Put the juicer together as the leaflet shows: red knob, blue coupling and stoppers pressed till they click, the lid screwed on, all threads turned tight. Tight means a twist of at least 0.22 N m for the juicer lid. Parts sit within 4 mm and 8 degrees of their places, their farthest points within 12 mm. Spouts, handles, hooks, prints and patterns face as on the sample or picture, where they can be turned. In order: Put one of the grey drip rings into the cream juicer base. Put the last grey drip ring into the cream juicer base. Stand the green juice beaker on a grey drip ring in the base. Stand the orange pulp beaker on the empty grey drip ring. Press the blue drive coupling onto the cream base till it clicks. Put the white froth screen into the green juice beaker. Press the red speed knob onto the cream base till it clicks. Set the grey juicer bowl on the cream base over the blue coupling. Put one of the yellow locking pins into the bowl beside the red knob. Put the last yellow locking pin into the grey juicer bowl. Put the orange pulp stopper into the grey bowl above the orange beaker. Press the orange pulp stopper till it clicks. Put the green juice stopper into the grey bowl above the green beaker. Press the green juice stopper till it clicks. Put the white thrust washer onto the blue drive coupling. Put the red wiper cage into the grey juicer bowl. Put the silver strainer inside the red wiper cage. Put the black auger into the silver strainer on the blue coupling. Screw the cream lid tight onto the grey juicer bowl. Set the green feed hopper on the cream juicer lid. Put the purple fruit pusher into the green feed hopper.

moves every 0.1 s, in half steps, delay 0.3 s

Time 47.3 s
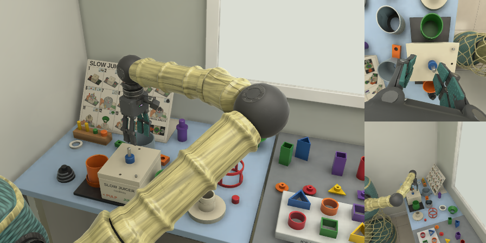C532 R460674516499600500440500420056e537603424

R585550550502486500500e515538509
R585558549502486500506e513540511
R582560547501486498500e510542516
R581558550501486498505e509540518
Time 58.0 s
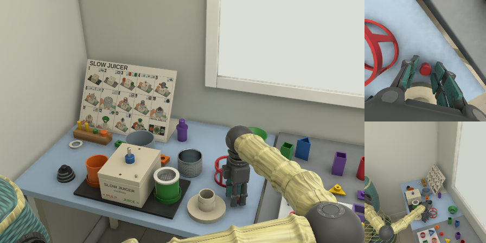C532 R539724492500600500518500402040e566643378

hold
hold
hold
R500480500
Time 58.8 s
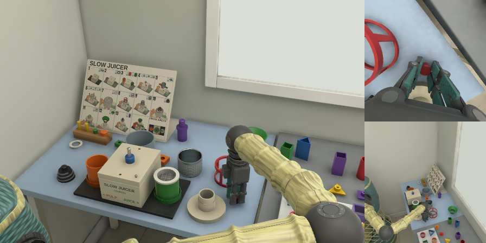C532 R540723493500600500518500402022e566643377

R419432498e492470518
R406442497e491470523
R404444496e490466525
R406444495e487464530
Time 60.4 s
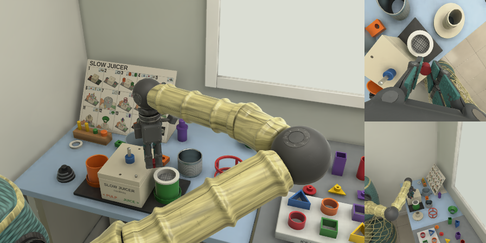C532 R469683490501600500518500402022e552614404

R492504500
hold
hold
R500510500
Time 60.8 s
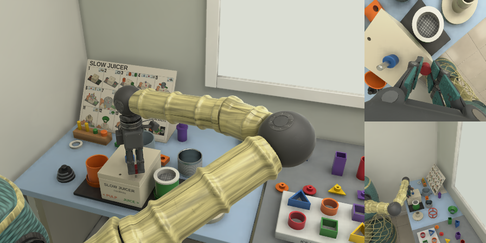C532 R458688489500600500518500402022e548612412

R500518498
R498522499
R498520500
hold
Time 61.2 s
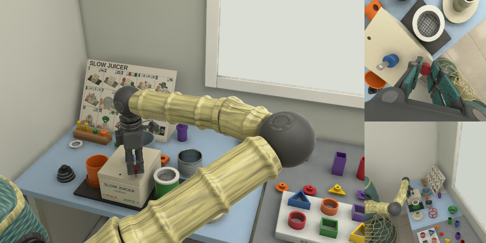C532 R458688489500600500518500402022e548612412

hold
hold
R500508500
R500518500
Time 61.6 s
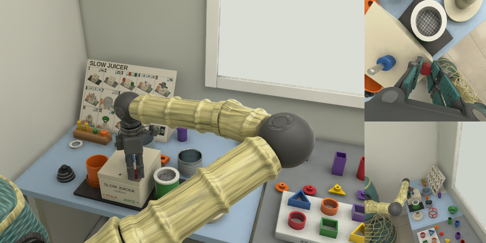C532 R458692489500600500518500402022e548614413

R500520500
R498528500e502516510
R500534500
R500536500
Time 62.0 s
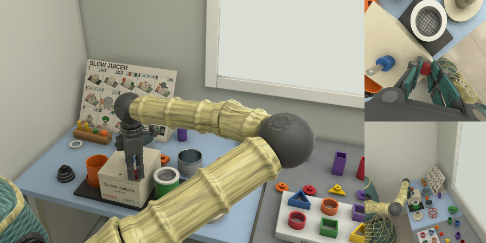C532 R458693489500600500518500402022e548614413

R500538500
hold
hold
hold
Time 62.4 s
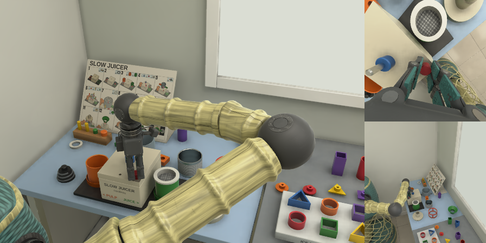C532 R458693489500600501518501402022e549614414

R500518500
R498502500
R498498500
hold
hold
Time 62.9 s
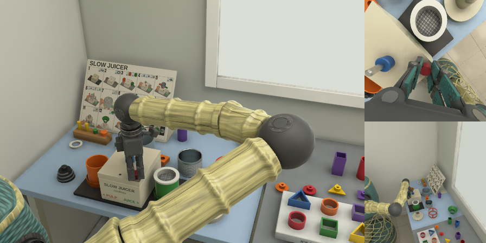C532 R458693489500600500518500402022e548614413

hold
R498498500498500500514
hold
hold
R500500500
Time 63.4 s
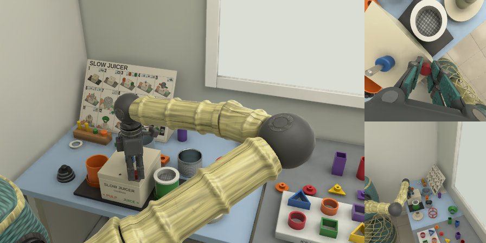C532 R458693489500600501518501402022e548614413

hold
hold
hold
R498482500
R499460504e497490495
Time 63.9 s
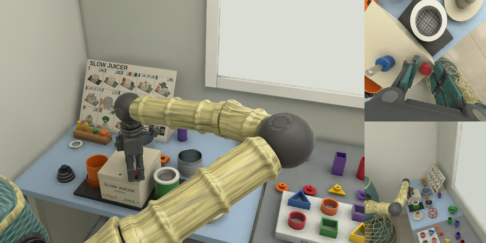C532 R458693489500600500518500402036e548614414

R498436523e490480502
R495424547500502500505e479470516
R494434574e468470537
R493456593e462480555
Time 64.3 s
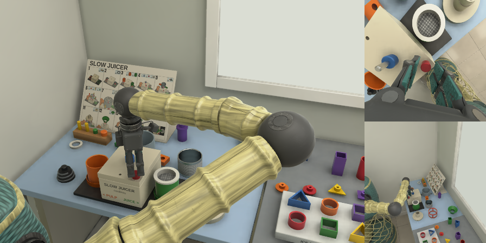C532 R458687490500600500518500402036e548612413

R494480605e459490566
R495496609502502500504e457498573
R493512609e457506575
R493522609e455512575
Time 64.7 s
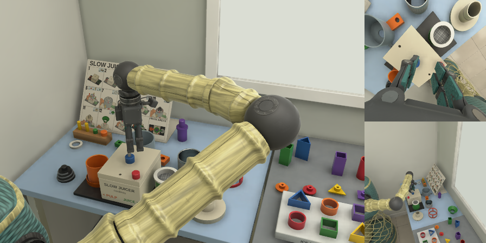C532 R457675507500600499517500402041e542607420

R494538605e457522573
R494548599502502500505e460528570
R496562590e462534568
R495570586e464540563
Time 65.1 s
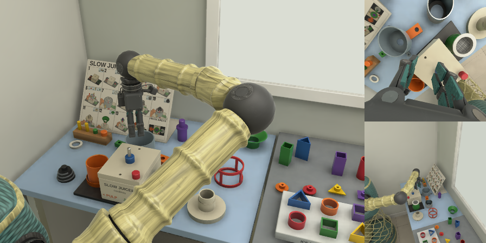C532 R455677530500600499517499401045e532608436

R496576582e464544561
R497574575502502500500e465544556
R496560559e470536545
R498540540e480524528
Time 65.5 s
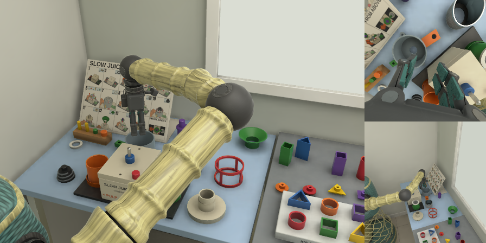C532 R454690549500600499516499401050e524615451

R499518519e493514512
R499506504
hold
hold
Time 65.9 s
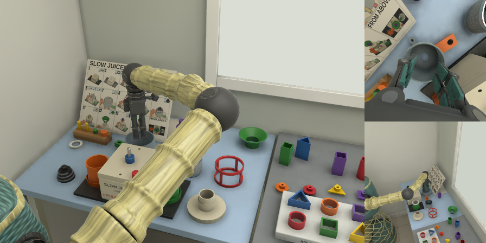C532 R454701561500600499515499401050e517622461

R498512500
R498526500
R498544500
R500554500
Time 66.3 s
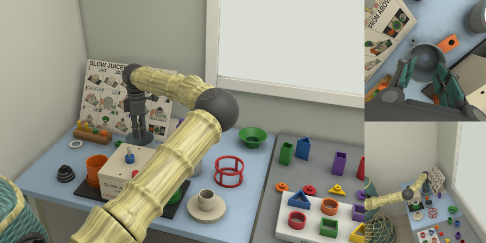C532 R454702561500600500515500401050e517623461

R500550500e502526508
R500534500500500500527e503522505
R500514500
hold
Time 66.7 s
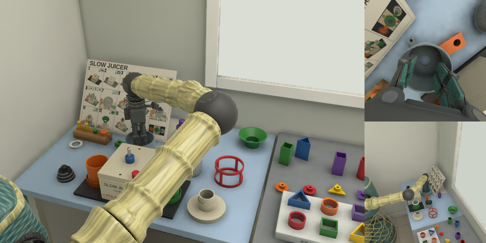C532 R454711561500600500515500401050e517626463

R498500500
hold
hold
hold
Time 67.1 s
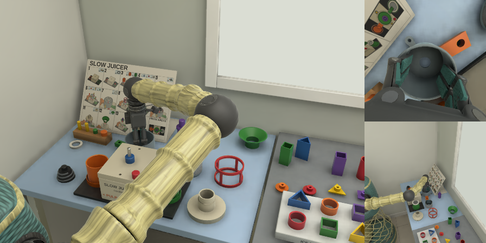C532 R454715561500600500515500401072e517629463

hold
R500478500
R500456500
R500422498e499464488
R498400499e498458484
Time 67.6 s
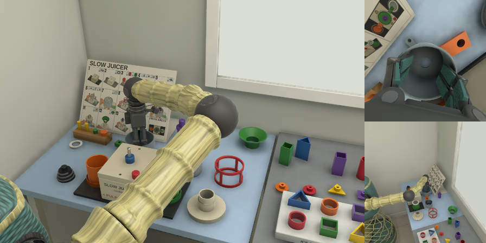C532 R454715561500600500515500401073e517629463

R500402498500506500500e496456484
R499422494500514500500e495462487
R499442494500526500500e495468489
R499456494500534498500e494472491
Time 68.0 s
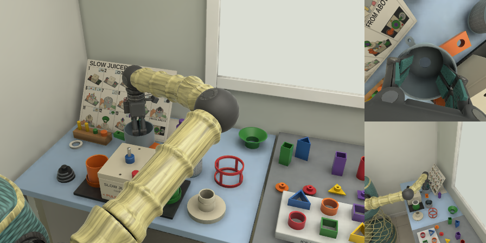C532 R454700561500600500515500401073e517622461

R499464494500538500500
R499466494500538500500
R500466494500538500500
R498464492500538500500e494476491
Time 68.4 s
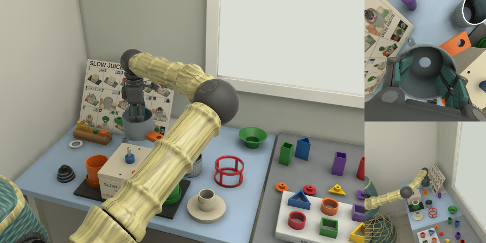C532 R454687560500600500497500400073e516615458

R498464492500540498500e495476489
R500466492500540498500
R499466490500538500500
R499468488500538500500
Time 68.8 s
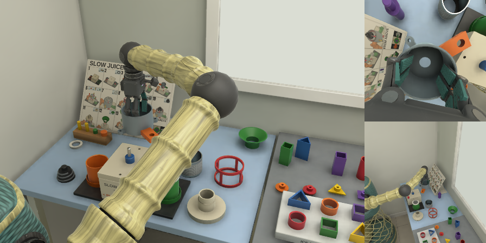C532 R453680559500600500469500405073e515609456

R499470488500538500500e497476486
R498474486500538500500e498480486
R498476484500538500500e498478484
R497476482500538500500e498474484
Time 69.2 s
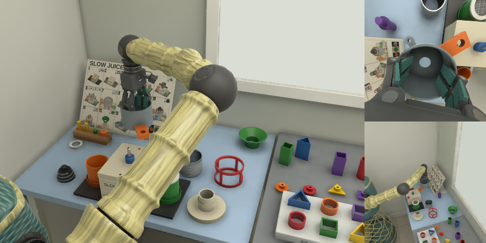C532 R453673556500600500442500418073e513603453

R497478480500538500500e499474482
R498482478500538498500e499476482
R498486476500538498500
R498486476500538500500
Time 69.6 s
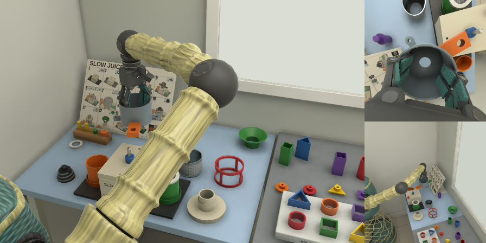C532 R453668553500600500421500439073e513598450

R497488474500538500500
R499490471500538500500
R498492469500538500500e504480476
R498494468500538500500e506482476
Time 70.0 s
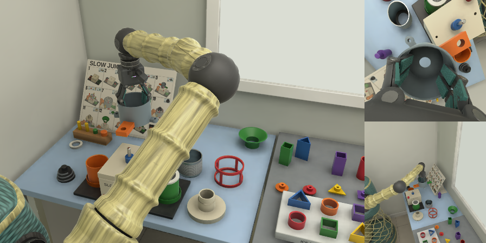C532 R453665548500600500407500464073e513593445

R498496468500538500500e504480474
R498496468500538500500e502476475
R495496466500538500500e500476475
R497496466500538500500e499476473
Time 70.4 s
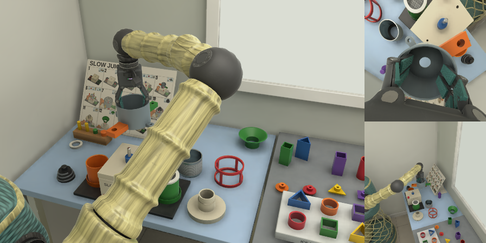C532 R452664542500600500400500492073e514588440

R497498466498538500500e497476474
R497498466498540500500e497476474
R497496466500538500500e497476472
R497496466500538500500e497476472
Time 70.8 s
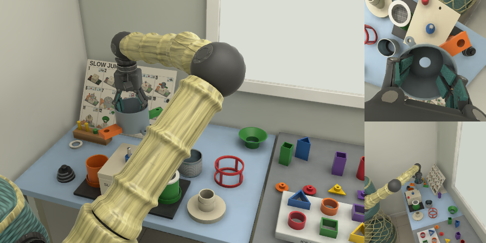C532 R452664535500600501402500521073e514583434

R497496466500538500500e495476472
R497498466500538498500e493474473
R497500466500538500500e493476473
R497498466500538500500e491476471
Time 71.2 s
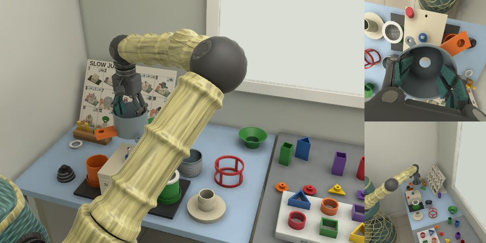C532 R451664527500600500413499549073e514578428

R497500466500538500500e491478473
R498504468498538500500
R498506468498538500500
R496508470500538500500
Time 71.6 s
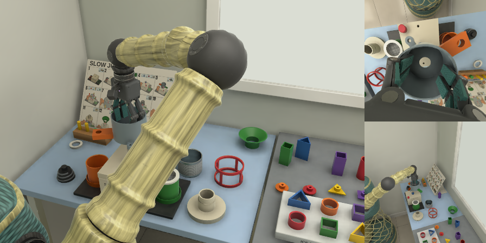C532 R451664520500600501431499572073e512572422

R497504474500532500500e489480480
R499504480500524498500e492488485
R499502488500514498500
hold
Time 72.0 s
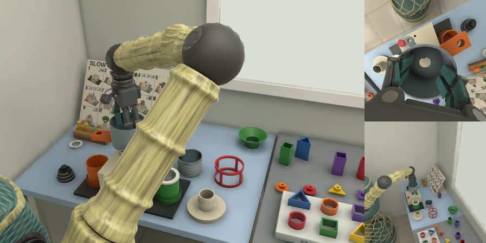C532 R451666513500600500454500589073e509567416

R498498500
hold
hold
hold
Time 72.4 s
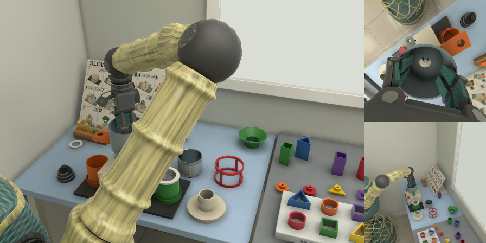C532 R450667510500600500465500594073e508565414

hold
R500512500500500502500
R500528498
R500542498502500501500
R498548499e504512517
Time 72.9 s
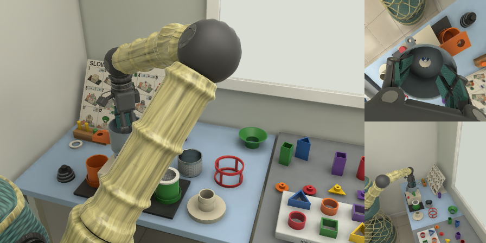C532 R450667510500600500465500594073e508565415

R496542499e506512517
R498532500
R500528500
R500526498
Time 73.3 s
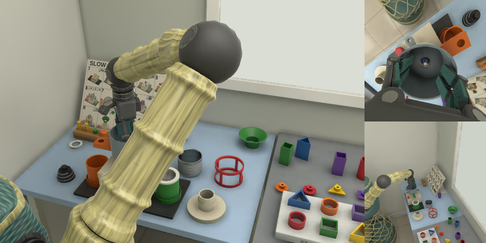C532 R450675510499600501465499594073e509567417

R500516498
hold
hold
hold
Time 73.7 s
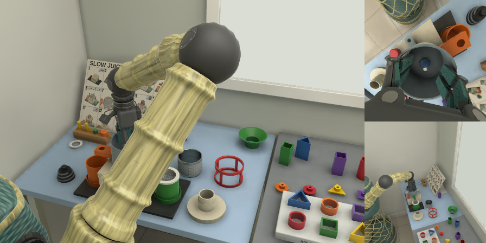C532 R450683510499600501465499594073e508569421

R499498502500498500490
R498498500502498500490
R500498500502500500488
hold
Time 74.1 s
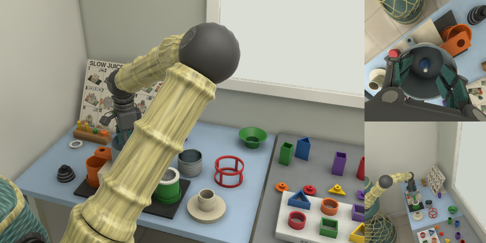C532 R450683510499600501465499594073e508569421

hold
hold
hold
hold
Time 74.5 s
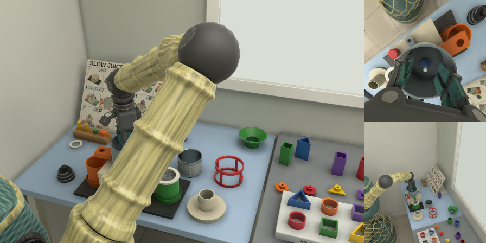C532 R450683510499600502465498594058e508568420

R498482499
R498460500e504494484
R492432508e501490481
R483422521498500500496e487486491
R461448549e464490530
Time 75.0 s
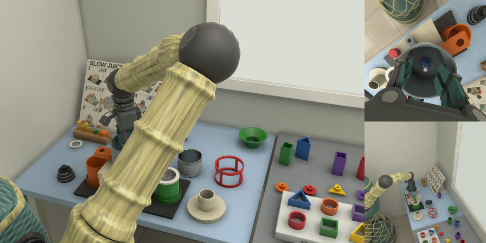C532 R450682510499600502465498594058e508568420

R438482574498500500497e445502568
R430506588e435512587
R432514588500500500497e435518587
R433520583502500500500e435522587
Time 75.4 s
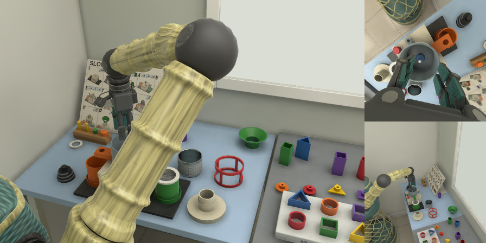C532 R446668515499600502465498594054e505566420

R433530583502500500496e437528584
R433538583e437536584
R434542583500500500497e436542580
R436544580e435546577
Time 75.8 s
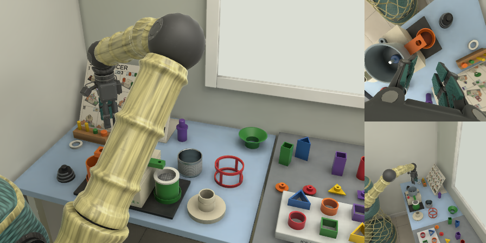C532 R433669531499600501465499594048e491569438

R436544580502500500497e436550574
R436546580e436554572
R436546580502500500496e433558569
R436544580e430562565
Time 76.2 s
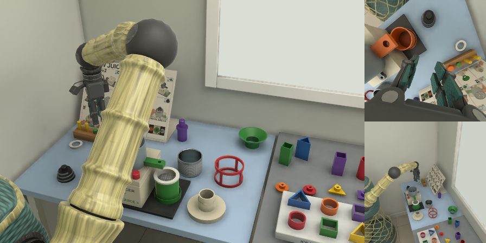C532 R418678551500600500465500594041e477578456

R436544580502502501497e429568561
R436544580e426572558
R436544580502500500496e422580557
R436544580e418586552
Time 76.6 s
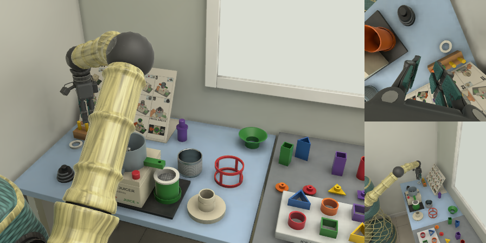C532 R405686566500600499465500594034e462591471

R439542576e418592550
R453534559
R469522539
R486510518
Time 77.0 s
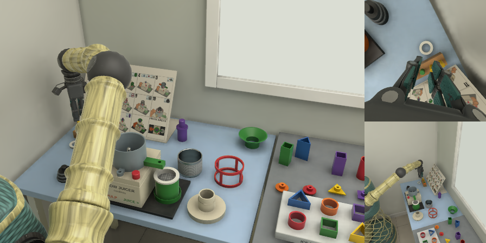C532 R390697586500600499465501594027e445608484

hold
R500500502
hold
hold
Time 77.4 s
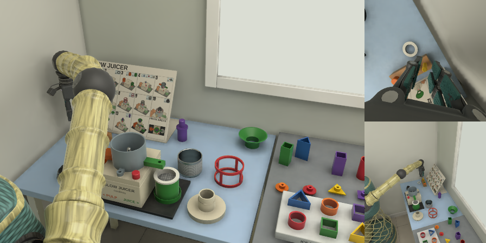C532 R383702595500600499465500594027e435621489

R500510500
R500522500
R498538500
R499548502
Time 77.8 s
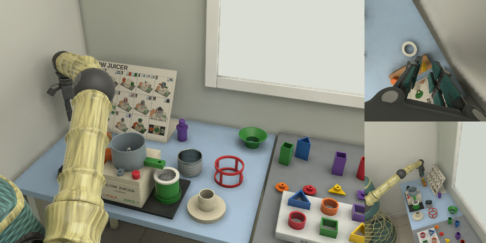C532 R382702595500600500465500594027e434621489

R498542500
R500528500
R502512500
hold
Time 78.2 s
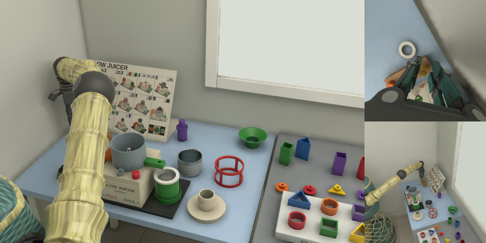C532 R382709595500600500465500594027e434624490

R500500500
R500500500500500500482
hold
hold
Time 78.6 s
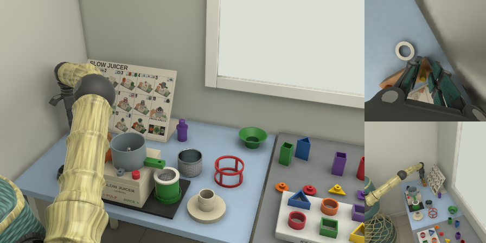C532 R382713595500600500465500594027e434626491

hold
hold
R500498498500500500495
hold
